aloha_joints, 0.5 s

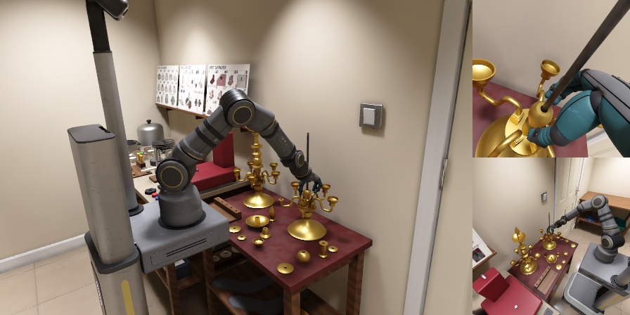R joints 39 41 32 105 -36 1 36, 574 -41 180, 8 32 -94, 97 -25 0, 48, tips 13 9 104, 20 70 106, 6 69 105. Torso joints 582. Base. Camera -271 -860 704, 51 80 -31, 83 -55 -6
[0.680, 0.711, 0.550, 1.837, -0.636, 0.026, 0.634, 0.59, 0.013, 0.009, 0.104, 0.020, 0.070, 0.106, 0.006, 0.069, 0.105, 0.582, 0.000, 0.000, 0.000]

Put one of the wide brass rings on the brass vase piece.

[1.092, 0.584, 0.761, 2.035, -0.695, 0.073, 0.462, 0.87, 0.013, -0.002, 0.104, 0.020, 0.081, 0.106, 0.006, 0.081, 0.105, 0.582, 0.000, 0.000, 0.000]
